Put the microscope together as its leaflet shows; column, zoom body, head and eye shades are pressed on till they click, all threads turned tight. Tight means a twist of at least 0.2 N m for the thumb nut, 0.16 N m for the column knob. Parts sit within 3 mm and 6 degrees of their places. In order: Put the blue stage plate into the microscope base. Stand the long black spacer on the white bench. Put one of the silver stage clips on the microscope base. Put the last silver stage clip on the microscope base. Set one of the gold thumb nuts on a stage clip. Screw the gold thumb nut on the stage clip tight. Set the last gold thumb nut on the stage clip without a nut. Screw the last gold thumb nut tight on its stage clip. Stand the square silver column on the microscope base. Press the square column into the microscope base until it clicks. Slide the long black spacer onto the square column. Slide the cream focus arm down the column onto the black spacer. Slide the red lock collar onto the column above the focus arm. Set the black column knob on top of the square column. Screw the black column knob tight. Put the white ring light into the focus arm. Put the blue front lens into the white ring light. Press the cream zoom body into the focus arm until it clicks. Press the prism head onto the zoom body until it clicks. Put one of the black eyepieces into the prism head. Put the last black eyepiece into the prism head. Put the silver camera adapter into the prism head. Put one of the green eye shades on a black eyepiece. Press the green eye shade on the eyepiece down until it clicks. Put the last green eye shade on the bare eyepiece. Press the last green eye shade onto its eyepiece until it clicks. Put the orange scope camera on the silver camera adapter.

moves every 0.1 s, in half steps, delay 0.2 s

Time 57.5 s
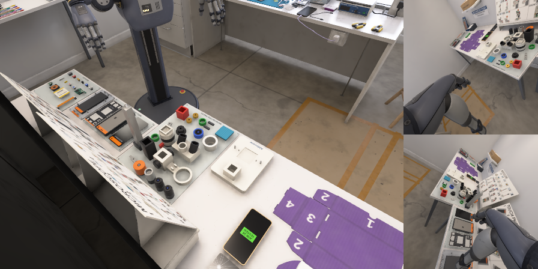C549 R387617481500600500551500414096t515488623i521606624m504606625r487607622l472604602e303571540 L500613511500600500449500586096t515512623i521394624m504394625r487393622l472396602e540591589

hold
R500496500 L500496500
R500484500e500484500 L500484500e500484500
R500468500e500468500 L500468500e500468500
R500456500e500458500 L499456502e500458500
R499446502e502456501 L499448502e498454499
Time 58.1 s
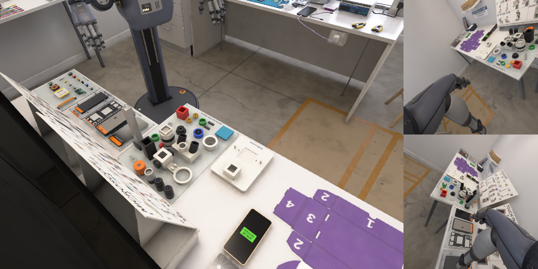C549 R388615481500600500551500414096t515488623i521606624m504606625r487607622l472604602e303570540 L500611511500600500449500586096t515512623i521394624m504394625r487393622l472396602e540590589

R500450500e502456501 L500450500e498454499
R500458500e500458500 L500456500e500458500
R500460500e500458500 L500458500e500458500
R500458500e500458500 L500460500e500458500
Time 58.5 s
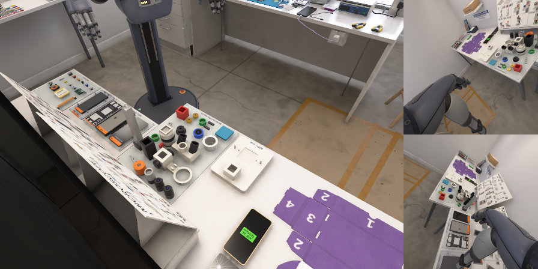C549 R387604481500600500551500414096t515488623i521606624m504606625r487607622l472604602e303560540 L499600511500600500449500586096t515512623i521394624m504394625r487393622l472396602e539580588

R500458500e500458500 L502460501e500460500
R501460503e500460500 L502460501e502460501
R502460501e500460500 L500460500e500460500
R500464500e500462500 L500462500e500462500
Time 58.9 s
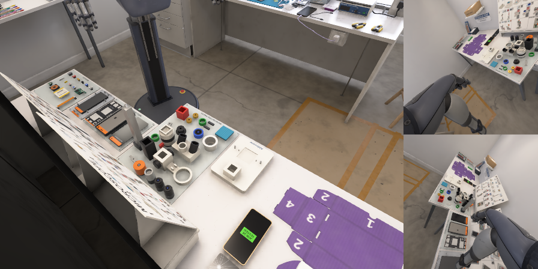C549 R387595481500600500551500414096t515488623i521606624m504606625r487607622l472604602e303551540 L500592511500600500449500586096t515512623i521394624m504394625r487393622l472396602e539571588

R500472500e498464499 L500472500e502466501
R500486500e497478498 L500486500e503480502
hold
L500502500
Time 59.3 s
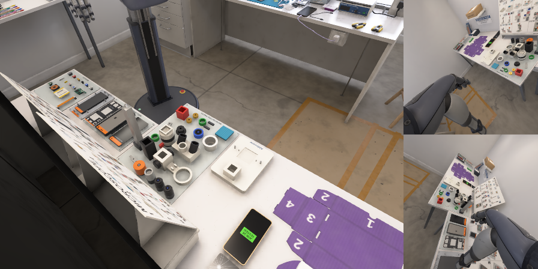C549 R388589482500600500551500414096t515488623i521606624m504606625r487607622l472604602e303543540 L500585511500600500449500586096t515512623i521394624m504394625r487393622l472396602e540563589

hold
hold
hold
B504500505
B512500513
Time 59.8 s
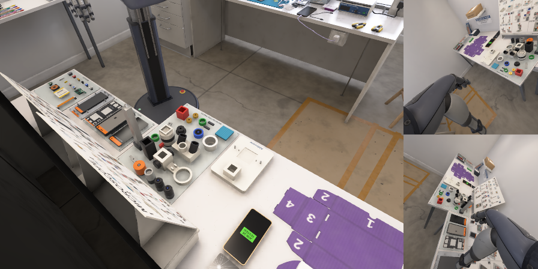C549 R388589481500600500551500414096t515488623i521606624m504606625r487607622l472604602e303542539 L500585511500600500449500586096t515512623i521394624m504394625r487393622l472396602e540562589

B522500524
L508504493 B531501535
B539502545
R509502496 L508504498 B547502553
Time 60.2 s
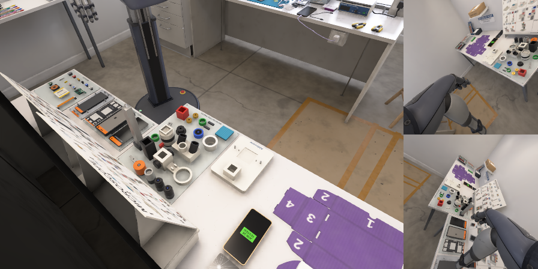C549 R393588478500600500554500416096t515488623i521606624m504606625r487607622l472604602e308542532 L504584511500600500447501585096t515512623i521394624m504394625r487393622l472396602e543562589

B553503559
L503500502 B559504566
B564504572
B568505574
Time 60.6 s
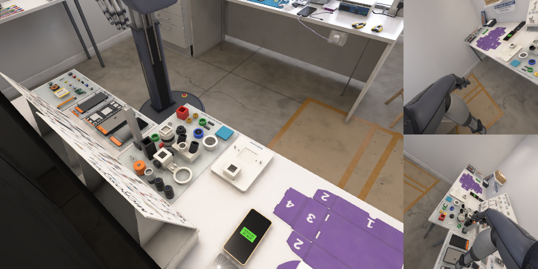C549 R426589460500600500566500425096t515488623i521606624m504606625r487607622l472604602e332542501 L530585510500600500434500575096t515512623i521394624m504394625r487393622l472396602e556562594

B570505578
B571505579
B570505577
B569505577
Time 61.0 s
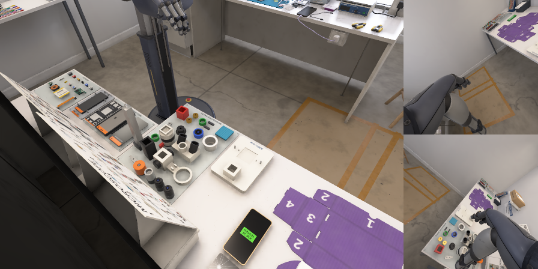C549 R476589444500600500581500441096t515488623i521606624m504606625r487607622l472604602e376542464 L567585516500600500419500559096t515512623i521394624m504394625r487393622l472396602e573562604

B566505573
B562505568
B557504562
B550503554
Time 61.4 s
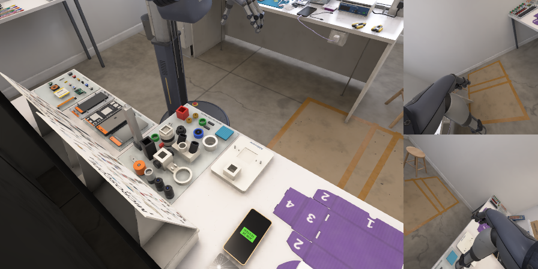C549 R531589440500600500592500461096t515488623i521606624m504606625r487607622l472604602e428542436 L603585531500600500408500539096t515512623i521394624m504394625r487393622l472396602e588562618

B543503547
L493496500 B535502539
B527502528
B517501517
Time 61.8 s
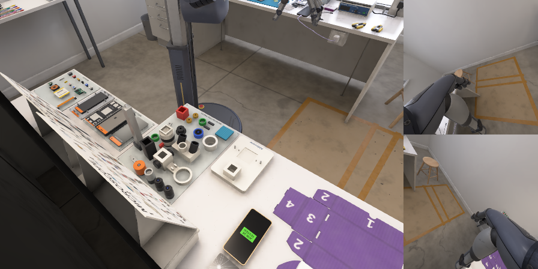C549 R572589446499600500598501478096t515488623i521606624m504606625r487607622l472604602e471542424 L627585548500600500403500522096t515512623i521394624m504394625r487393622l472396602e597562630

R492498498 B508501508
L493496496 B504501499
B508501491
B516501481
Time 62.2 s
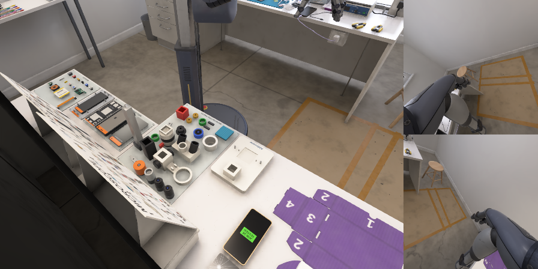C549 R586589449499600500599501483096t515488623i521606624m504606625r487607622l472604602e486542421 L635585554500600500401500517096t515512623i521394624m504394625r487393622l472396602e601562635

B525500469
R511504497 B532500457
L507504495 B539499447
R498502496 L499500495 B545498438
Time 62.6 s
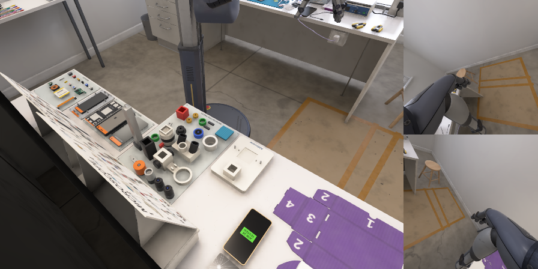C549 R586588445500600500598500479096t515488623i521606624m504606625r487607622l472604602e487542421 L640584547501600500402501521096t515512623i521394624m504394625r487393622l472396602e610562629

R495500497 B550497430
L500500496 B555496425
B560495420
R502502497 B563494417
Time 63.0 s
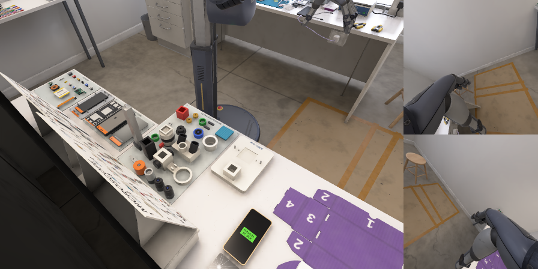C549 R586589428500600500593500464096t515488623i521606624m504606625r487607622l472604602e485543420 L656584521500600500407500536096t515512623i521394624m504394625r487393622l472396602e639562606

L500502496 B566494415
B568494415
B569493414
B568493415
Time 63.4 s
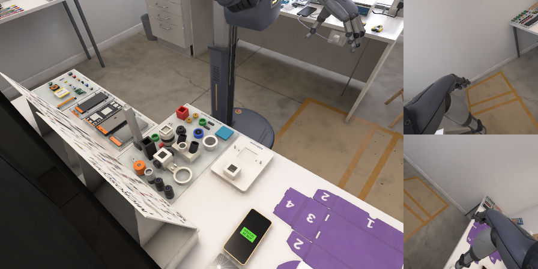C549 R581588404500600500583500444096t515488623i521606624m504606625r487607622l472604602e480543421 L671585479500600500417500556096t515512623i521394624m504394625r487393622l472396602e674562566

B567493418
B566494422
B563494425
B559494430
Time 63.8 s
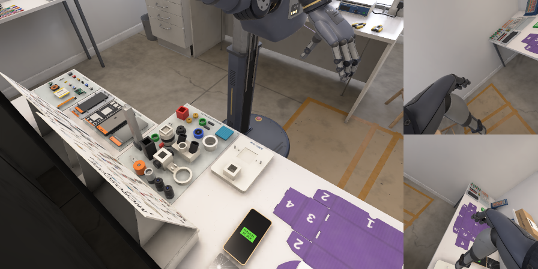C549 R569590379500600501566501425096t515488623i521606624m504606625r487607622l472604602e478540422 L675585428500600501434499575096t515512623i521394624m504394625r487393622l472396602e701563516

R500502493 L496502495 B554495436
R504502493 B549496445
B543496452
R508494507 L506498510 B537497458
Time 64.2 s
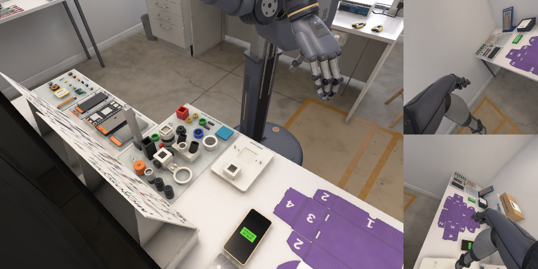C549 R555589362500600500548500412096t515488623i521606624m504606625r487607622l472604602e475540423 L668584387500600500453500588096t515512623i521394624m504394625r487393622l472396602e714563467

B530497467
L475498504 B524498475
B516498485
R486496520 L489490519 B508498495
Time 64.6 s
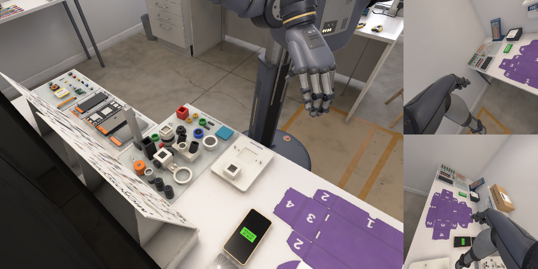C549 R548588351499600501535501406096t515488623i521606624m504606625r487607622l472604602e472542425 L664585361499600500465499594096t515512623i521394624m504394625r487393622l472396602e714562432

B501498497
B499498490
L521508500 B499498477
L511510493 B500498466
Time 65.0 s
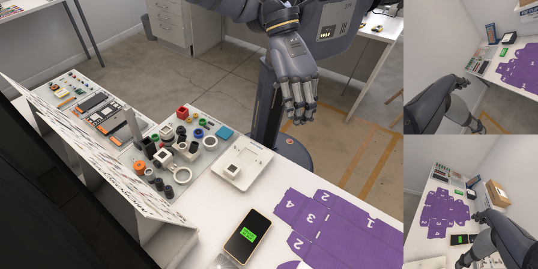C549 R541589349501600500533500405096t515488623i521606624m504606625r487607622l472604602e472543424 L657584356501600500468500595096t515512623i521394624m504394625r487393622l472396602e714562425

R504504493 B500498458
L496500502 B500498450
B500498443
R485498514 B500498436
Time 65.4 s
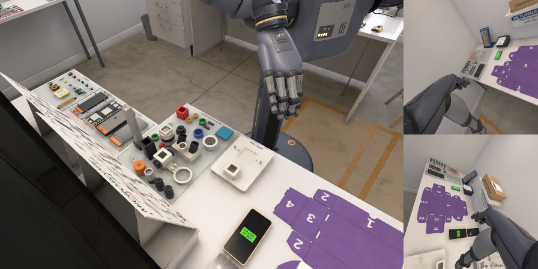C549 R534589353499600501524501403096t515488623i521606624m504606625r487607622l472604602e469541434 L650585349500600500476500597096t515512623i521394624m504394625r487393622l472396602e711563415

L483496509 B500498430
B499498425
B499498422
R510500503 B499498419
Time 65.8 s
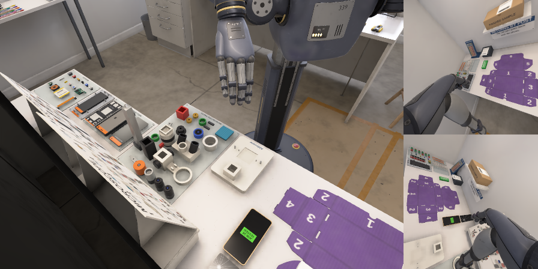C549 R511588367500600500506500400096t515488623i521606624m504606625r487607622l472604602e463544459 L624584342500600500494500600096t515512623i521394624m504394625r487393622l472396602e697562393

L511502502 B500498417
R506500501 B499498418
B499498420
B498498423
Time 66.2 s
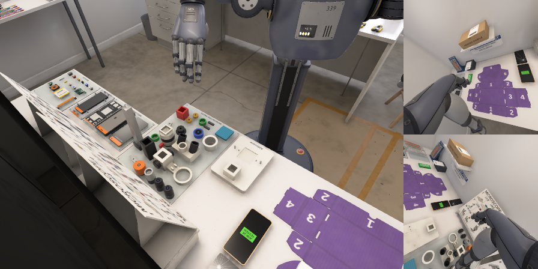C549 R489589389500600500482500402096t515488623i521606624m504606625r487607622l472604602e464543489 L593584337500600500518500598096t515512623i521394624m504394625r487393622l472396602e675562371

B498498426
B498497431
B497497436
L505502499 B497497444
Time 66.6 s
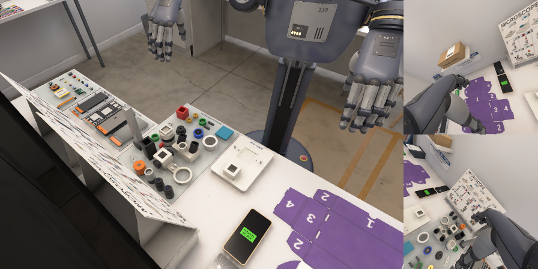C549 R472589413500600500460500408096t515488623i521606624m504606625r487607622l472604602e471544518 L562585340500600500540500592096t515512623i521394624m504394625r487393622l472396602e649562354

R507500500 L509502496 B498497451
R507500500 L508502498 B498497460
L505502499 B498497471
B499497480
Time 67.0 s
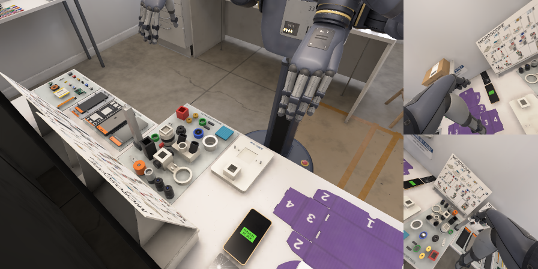C549 R464588435500600500445500416096t515488623i521606624m504606625r487607622l472604602e480544539 L539584347500600500555500583096t515512623i521394624m504394625r487393622l472396602e628562346

R501500505 L504500505 B499497490
hold
R504500500 L505502499
hold
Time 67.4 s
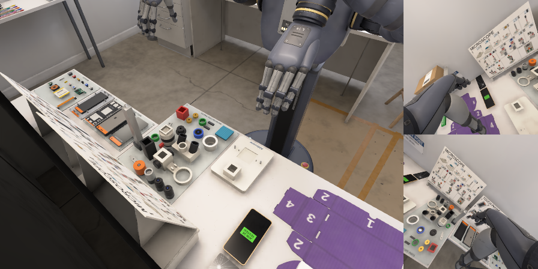C549 R462589443500600500440500420096t515488623i521606624m504606625r487607622l472604602e485544546 L532584351500600500560500580096t515512623i521394624m504394625r487393622l472396602e620562344

R502502504
hold
hold
hold
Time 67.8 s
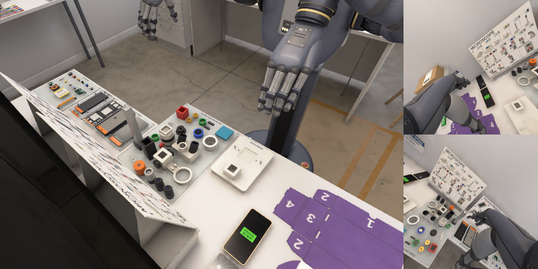C549 R463588443500600500440500420096t515488623i521606624m504606625r487607622l472604602e485543545 L533585351500600500560500580096t515512623i521394624m504394625r487393622l472396602e621562344

hold
B500500500
Rr500497501
R501502505i501500500m501500500r500476499l501488505
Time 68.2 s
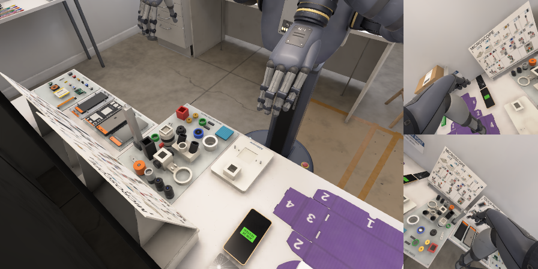C549 R463589443500600500440500420096t515488623i521606624m504606625r487607622l472604602e485543545 L533585351500600500560500580096t515512623i521394624m504394625r487393622l472396602e621562344

Ri502500500m502500500r501442481l505457504
Ri502500500r502440455l507438480
Rr502463451l505451456
Rr501489468l503478458
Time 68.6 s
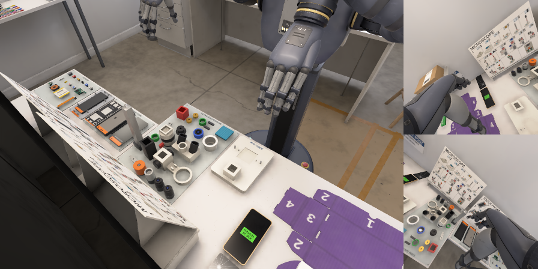C549 R462589443500600500440500420096t515488623i522605624m505606625r487577620l474587608e485543545 L532585351500600500560500580096t515512623i521394624m504394625r487393622l472396602e621562344

Rr501499489l501498478
Rl500501492
Rr501500498 Lt501500500i500499500
Rr500501495l500500497 Lt524485503i501491496m500495499r500499500
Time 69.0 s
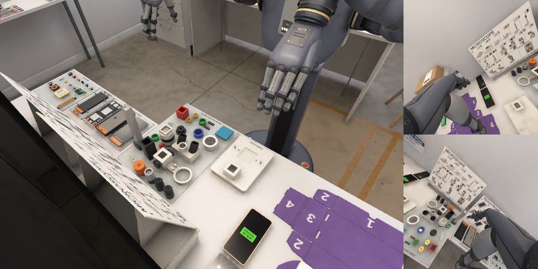C549 R463589443500600500440500420096t515488623i523606624m506606625r490539571l479538564e485543545 L533585351500600500560500580096t515512623i521394624m504394625r487393622l472396602e621562344

Rr500501496 Lt552455494i503480490m500483497r499490497l499497498
Lt557426475i505465476m500470490r497479491l496495496
Lt529412457i505469475m500463481r496475486l491488490
Lt494427458i503483484m500476486r496475482l489482483
